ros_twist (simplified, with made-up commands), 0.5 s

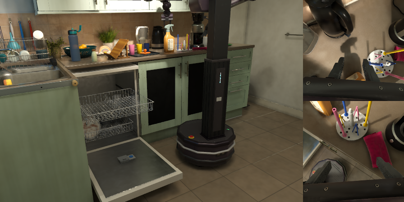R 402 -197 1059, 35 36 -86, 72 -70 0, 110. L 610 100 1153, 42 -21 -88, -44 -90 0, 44. Base. Camera -1645 1081 1219, 89 -31 -33, -34 -94 -3

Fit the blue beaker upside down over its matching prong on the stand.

right_twist: {linear: {x: 0.000, y: 0.001, z: 0.000}, angular: {x: 0.00, y: 0.00, z: 0.00}}
right_gripper: {position: 0.110}
left_twist: {linear: {x: -0.014, y: 0.234, z: -0.042}, angular: {x: 0.00, y: 0.00, z: 0.17}}
left_gripper: {position: 0.070}
cmd_vel: {linear: {x: 0.000, y: 0.000}, angular: {z: 0.000}}
